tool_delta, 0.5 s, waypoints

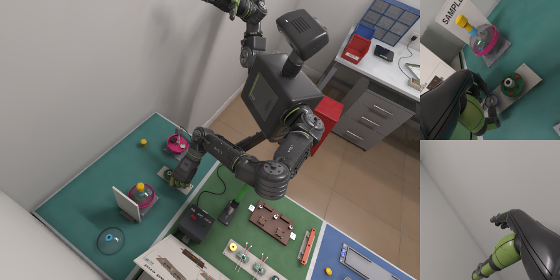R 79 288 729, -40 -5 -92, -82 -43 38, 96, tips 15 -12 123, 21 106 124, 4 106 125, -13 107 122, -28 104 102. L 41 843 413, 9 99 -10, 60 2 80, 13, tips 17 -27 107, 18 -65 108, 6 -44 67, -9 -40 59, -21 -39 54. Base. Camera 856, 15 79 60, 98 -19 0

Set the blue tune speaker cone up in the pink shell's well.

R500500500500500500500t500500500 L523539430498523500487t500498498i501505498m500499497r499498498l500498498 B500500500
